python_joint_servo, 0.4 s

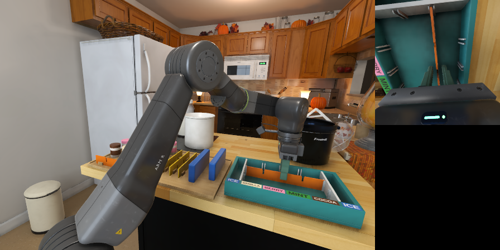R joints -1 43 56 0 81 60, 665 -55 43, 0 0 -100, 86 52 0, 22. Torso joints 357. Base. Camera 66 -331 337, 56 80 -22, 82 -57 2
arm.servo_j([-0.016, 0.747, 0.980, 0.002, 1.417, 1.042])
arm.gripper.move(0.022)
torso.move(0.357)
base.move(0.000, 0.000, 0.000)

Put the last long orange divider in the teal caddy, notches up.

arm.servo_j([-0.016, 0.728, 0.929, 0.002, 1.486, 1.042])
